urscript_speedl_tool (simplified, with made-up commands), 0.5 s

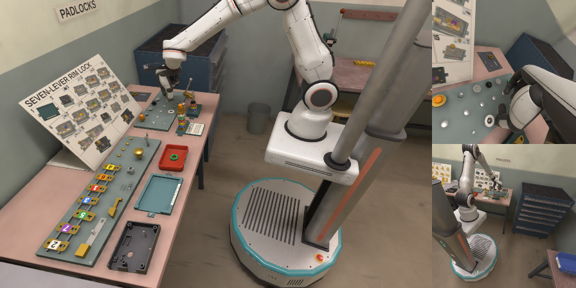R -220 554 983, 1 100 -1, -44 1 90, 16, tips 24 40 155, 25 94 157, 9 61 105, -14 57 94, -31 55 85. Base. Camera 1443, 2 65 76, 100 -3 0

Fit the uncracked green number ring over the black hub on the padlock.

speedl(in_tool([-0.048, 0.203, 0.046, 0.00, 0.01, 0.01]), a=5)
rq_move(224)
set_thumb([0.000, 0.000, 0.000])
set_index([0.000, 0.000, 0.000])
set_middle([0.000, 0.000, 0.000])
set_ring([0.000, 0.000, 0.000])
set_little([0.000, 0.000, 0.000])
set_base([0.000, 0.000, 0.000])
